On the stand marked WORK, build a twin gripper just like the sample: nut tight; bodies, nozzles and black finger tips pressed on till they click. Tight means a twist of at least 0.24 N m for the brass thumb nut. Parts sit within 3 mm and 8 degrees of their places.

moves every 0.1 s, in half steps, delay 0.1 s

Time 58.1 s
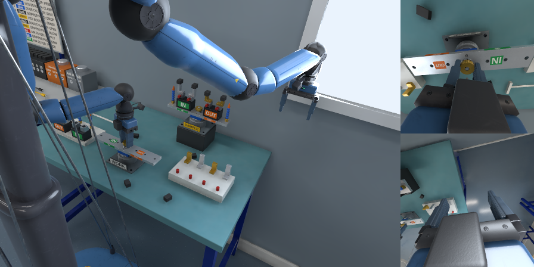C533 R598620478500600500588500453094e532576435 L435674484500600500429500570032e368617440

hold
hold
hold
L500498500500492500500
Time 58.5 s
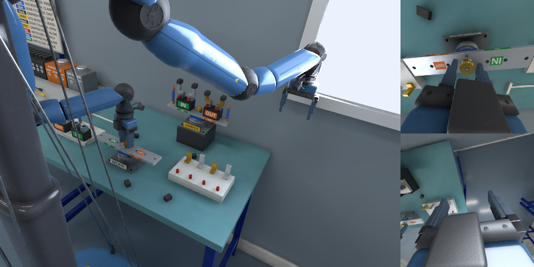C533 R598620478500600500588500453094e532576435 L435674483500600500429500570044e368617440

L501498502500456500500
L501500502500418500500
L500500500500402500500
L499500498500400500500
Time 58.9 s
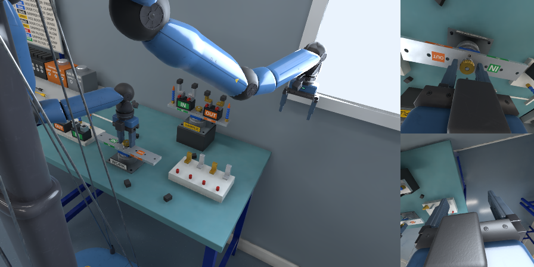C533 R598620478500600500588500453094e532576435 L435674484500600500406500534044e368617440

L499500498500400500500
L500500500500398500500
L500498500500398500500
L500498500500400500500
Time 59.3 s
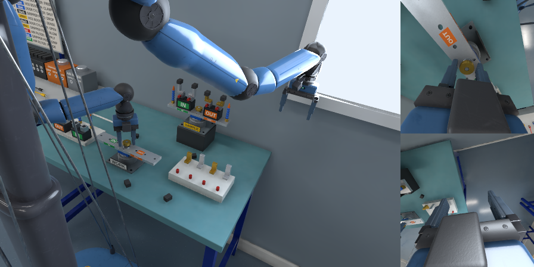C533 R598620478500600500588500453094e532576435 L435674484500600500409500458044e368617440

L500500500500400500500
L500500500500398500500
L500500500500398500500
L500500500500400500500
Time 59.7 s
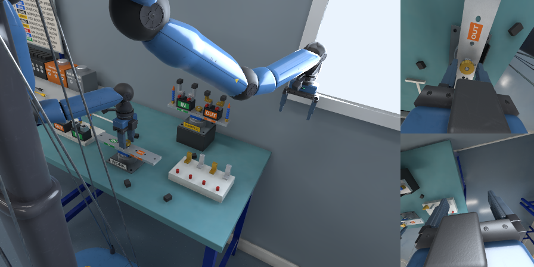C533 R598620478500600500588500453094e532576435 L435674484500600500465500406044e368617440

L499500498500400500500
L499500498500398500500
L500498500500398500500
L500498500500398500500
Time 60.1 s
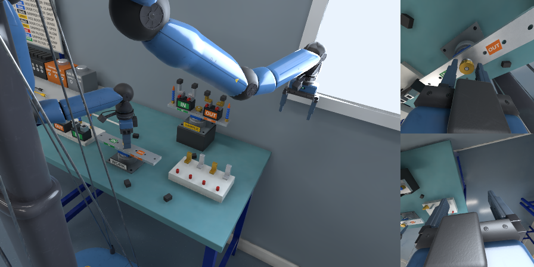C533 R598620478500600500588500453094e532576435 L435674484500600500540500408044e368617440

L500500500500398500500
L498500501500400500500
L498500501499400498500
L500500500499398498500
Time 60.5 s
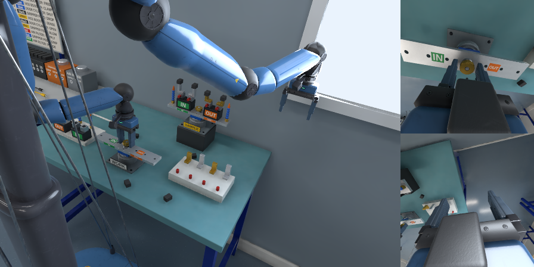C533 R598620478500600500588500453094e532576435 L435674484500600500593500463044e368617440

L500500500500398500500
L500498500500400500500
L500498500500400500500
L500500500500398500500
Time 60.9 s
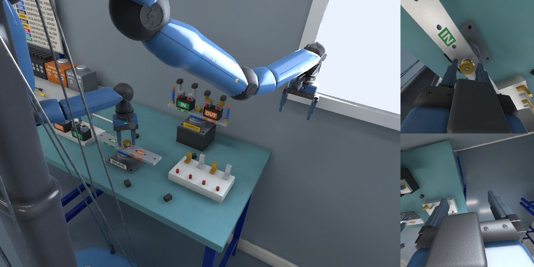C533 R598620478500600500588500453094e532576435 L435674484500600500592500539044e368617440

L500500500500398500500
L499500498500398500500
L499500498500398500500
L500500500500400500500
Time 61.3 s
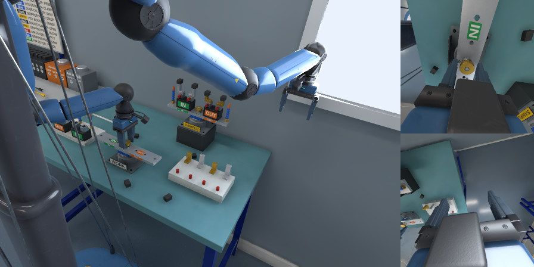C533 R598620478500600500588500453094e532576435 L435674484500600500538500593044e368617440

L500498500500400500500
L500498500500406500500
L500500500500442500500
L500500500500480500500
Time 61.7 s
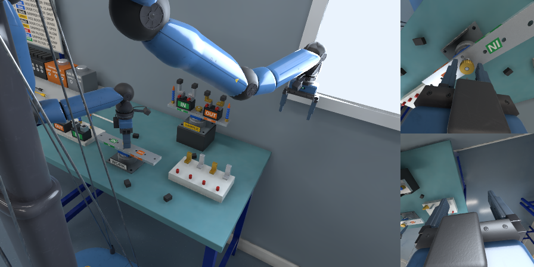C533 R598620478500600500588500453094e532576435 L435674484500600500469500595044e368617440

hold
L500500500500500500460
L499500498500500500460
L499500498500500500460
hold
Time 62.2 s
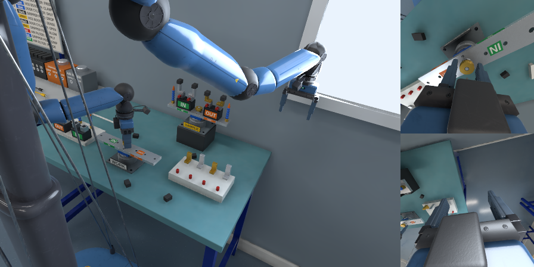C533 R598620478500600500588500453094e532576435 L435674484500600500465500594044e368617440

L500498500500502500460
hold
L500498500500506500500
L500498500500542500500
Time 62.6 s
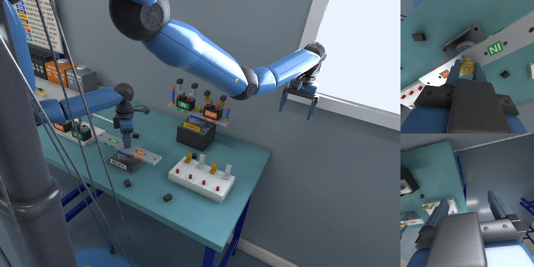C533 R598620478500600500588500453094e532576435 L435674484500600500465500594033e368617440

L500498500500582500500
L500498500500598500500
L500498500500602500500
L500498500500602500500
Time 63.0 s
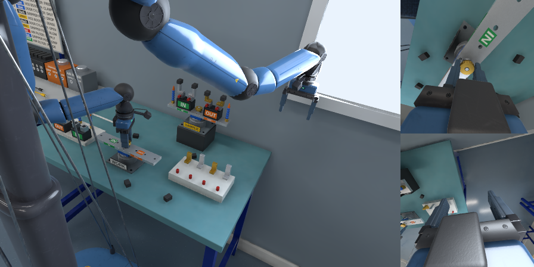C533 R598620478500600500588500453094e532576435 L435675484500600500516500599033e368617440

L500498500500600500500
L500498500500602500500
L500498500500602500500
L500498500500602500500
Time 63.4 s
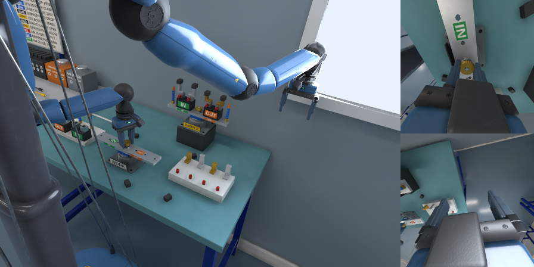C533 R598620478500600500588500453094e532576435 L435675484500600500581500559033e368617440

L499498498500602500500
L499498498500602500500
L499498498500602500500
L499498498500600500500
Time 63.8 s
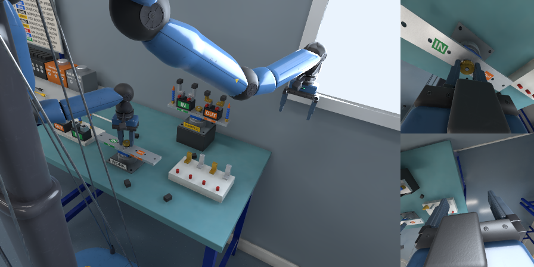C533 R598620478500600500588500453094e532576435 L435675484500600500599500485033e368617440

L499498498500600500500
L499498498500602500500
L499498498500602500500
L499498498500602500500
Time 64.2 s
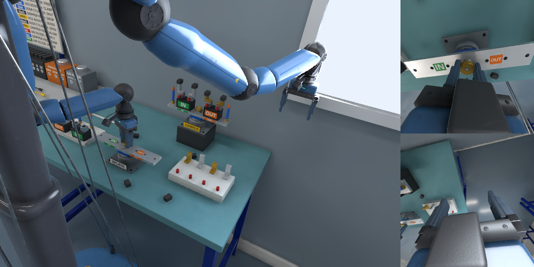C533 R598620478500600500588500453094e532576435 L435675484500600500560500420033e368617440

L499498498500602500500
L499498498500600500500
L497498499500600500500
L497498499500602500500
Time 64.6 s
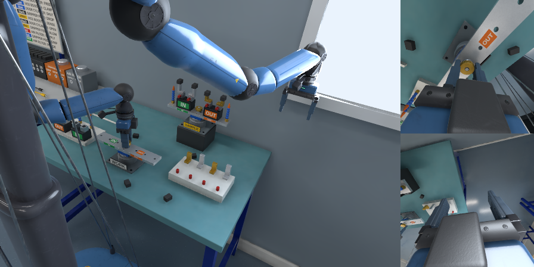C533 R598620478500600500588500453094e532576435 L435675484500600500487500401033e368617440

L497498499500602500500
L498498501500602500500
L498498501500602500500
L498498501500602500500
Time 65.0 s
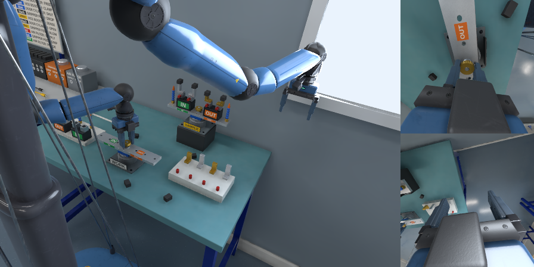C533 R598620478500600500588500453094e532576435 L435675484500600500421500439033e368617440

L498498501501600502500
L498498501500600500500
L498500501500602500500
L498500501500602500500
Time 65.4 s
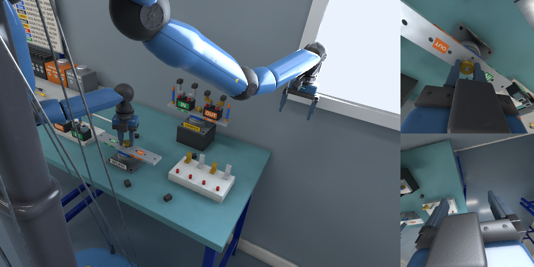C533 R598620478500600500588500453094e532576435 L435675484500600500401500512033e368617440

L500500500502594499500
L500498500502558499500
L500498500500520500500
hold
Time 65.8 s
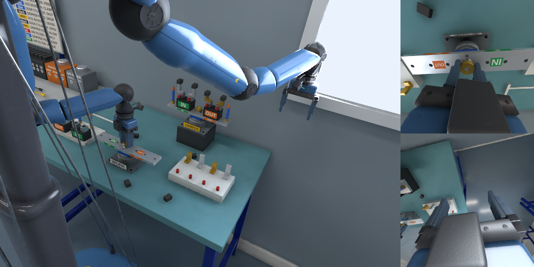C533 R598620478500600500588500453094e532576435 L435675484500600500427500569033e368617440

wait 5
L500496500500500500511
hold
hold
hold
hold
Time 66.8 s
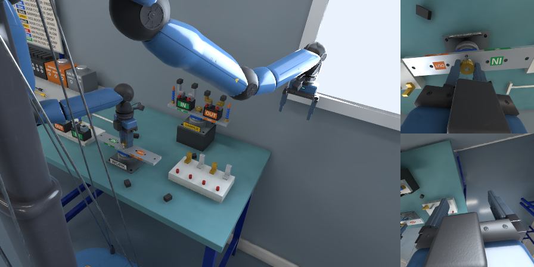C533 R598620478500600500588500453094e532576435 L435675484500600500428500570038e368617440

hold
L500500500500476500500
L500502500500436500500
L500500500500408500500
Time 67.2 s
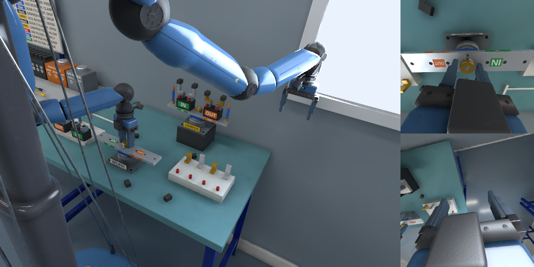C533 R598620478500600500588500453094e532576435 L435674484500600500419500559044e368617440

L499500498500400500500
L499500498500398500500
L498500501500398500500
L500498500500398500500
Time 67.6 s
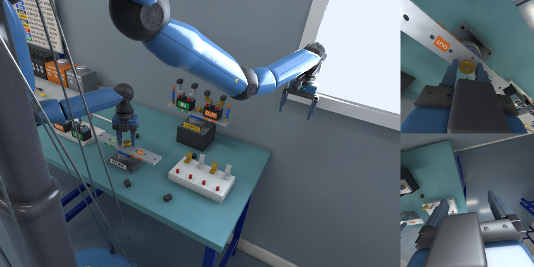C533 R598620478500600500588500453094e532576435 L435675484500600500401500486044e368617440

L500498500500400500500
L500500500500400500500
L500500500500398500500
L499500498500398500500
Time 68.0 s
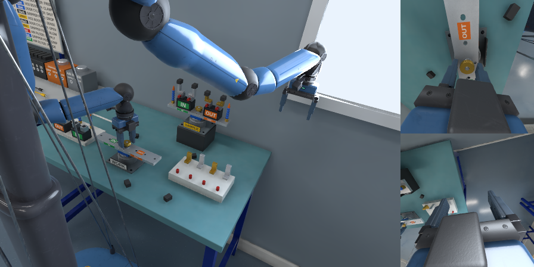C533 R598620478500600500588500453094e532576435 L435675484500600500439500421044e368617440

L500500500500400500500
L500500500500400500500
L500498500500398500500
L500498500499398498500
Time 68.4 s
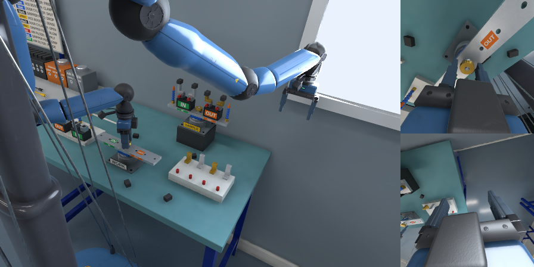C533 R598620478500600500588500453094e532576435 L435675484500600500512500401044e368617440

L500500500499398498500
L499500498500400500500
L499500498500400500500
L500500500500398500500
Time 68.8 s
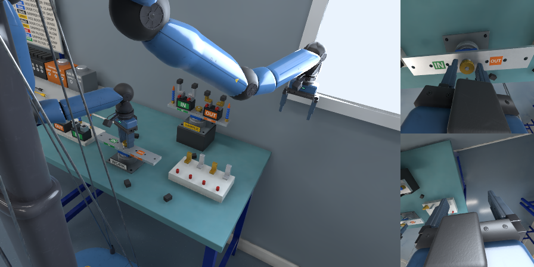C533 R598620478500600500588500453094e532576435 L435674484500600500578500438044e368617440

L500500500500398500500
L500498500500398500500
L500498500500398500500
L500500500500400500500
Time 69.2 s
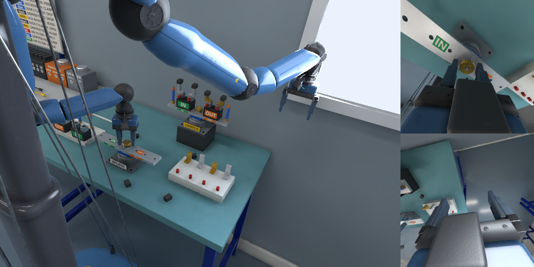C533 R598620478500600500588500453094e532576435 L435674484500600500599500511044e368617440

L500500500500400500500
L500500500500398500500
L498500501500398500500
L497500499500400500500
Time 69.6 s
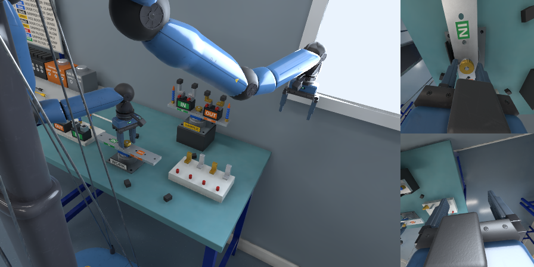C533 R598620478500600500588500453094e532576435 L435675484500600500563500578044e368617440

L499498498502400499500
L500498500502398499500
L500500500500398500500
L500500500500422500500
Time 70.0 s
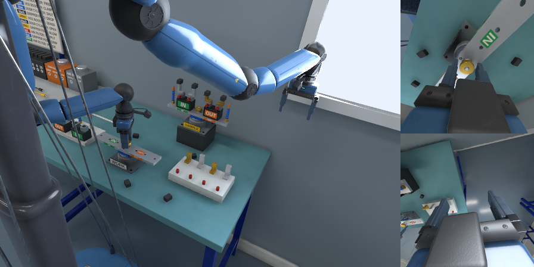C533 R598620478500600500588500453094e532576435 L435674484500600500490500600044e368617440

L500500500500464500500
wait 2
L500498500500500500460
L500498500500500500460
L500500500500500500460
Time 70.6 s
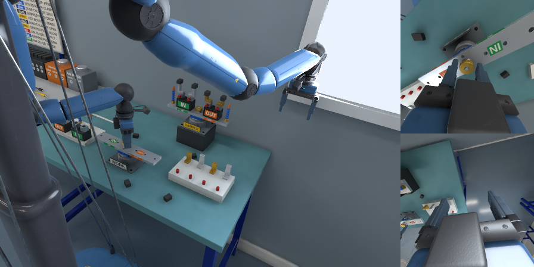C533 R598620478500600500588500453094e532576435 L435674484500600500465500594044e368617440

hold
hold
L500498500500500500466
hold
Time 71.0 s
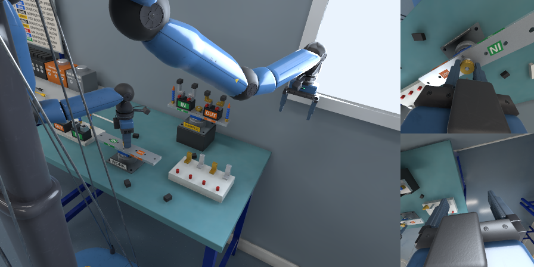C533 R598620478500600500588500453094e532576435 L435675484500600500465500594033e368617440

hold
L500498500500524500500
L500500500500564500500
L500500500500592500500
L500500500500600500500
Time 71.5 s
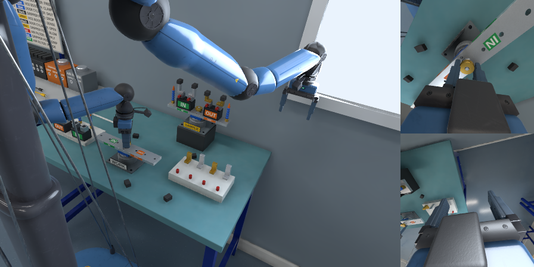C533 R598620478500600500588500453094e532576435 L435675484500600500497500600033e368617440

L500500500500602500500
L500500500500602500500
L500500500500600500500
L500500500500602500500
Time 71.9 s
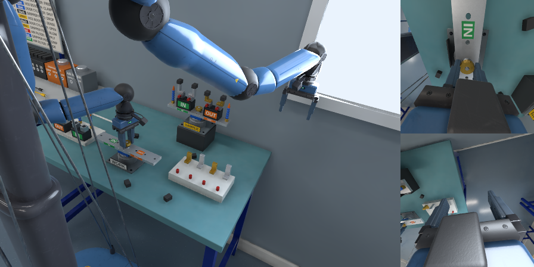C533 R598620478500600500588500453094e532576435 L435675484500600500568500574033e368617440

L500500500500602500500
L500500500500602500500
L500500500500602500500
L500500500500600500500
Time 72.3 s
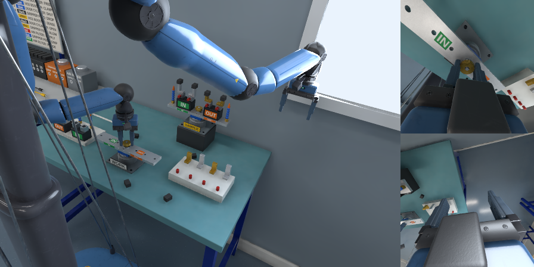C533 R598620478500600500588500453094e532576435 L435675484500600500600500504033e368617440

L500500500500600500500
L500500500500602500500
L500500500500602500500
L500500500500602500500
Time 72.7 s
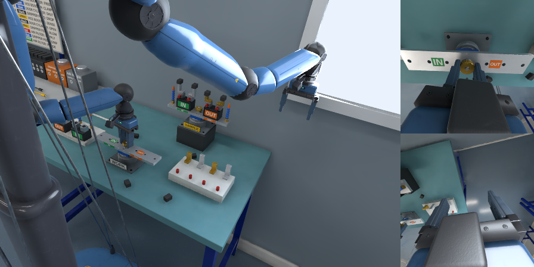C533 R598620478500600500588500453094e532576435 L435675484500600500574500433033e368617440

L500500500500602500500
L500500500500600500500
L500500500500600500500
L500500500500602500500
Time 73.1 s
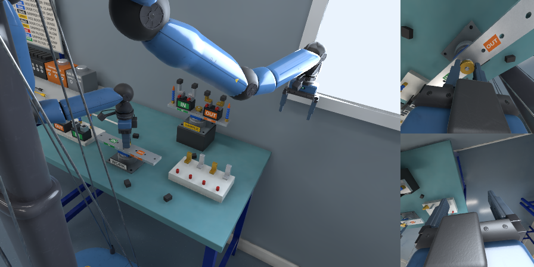C533 R598620478500600500588500453094e532576435 L435675484500600500506500400033e368617440

L500500500500602500500
L500500500500602500500
L500500500500602500500
L500500500500600500500
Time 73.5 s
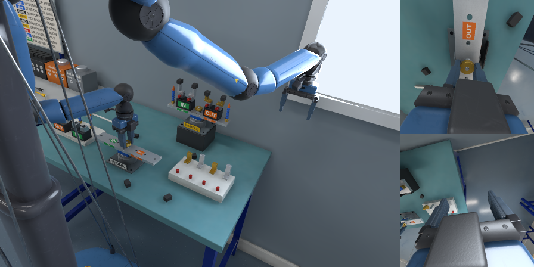C533 R598620478500600500588500453094e532576435 L435675484500600500434500425033e368617440

L500500500500600500500
L500500500500602500500
L500500500500602500500
L500500500500602500500
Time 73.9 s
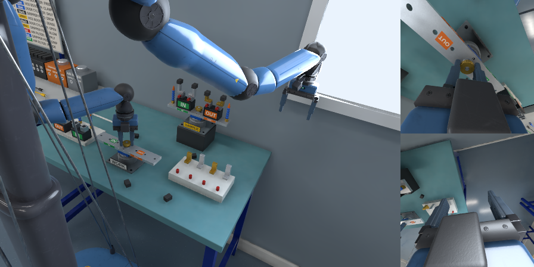C533 R598620478500600500588500453094e532576435 L435675484500600500400500493033e368617440

L500500500500602500500
L500500500500602500500
L500500500500578500500
L500500500500536500500
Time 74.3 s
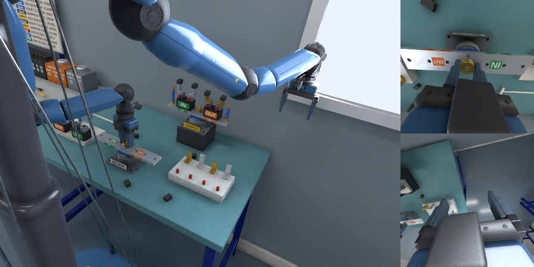C533 R598620478500600500588500453094e532576435 L435675484500600500423500563033e368617440

hold
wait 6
L500502500500500500511
hold
hold
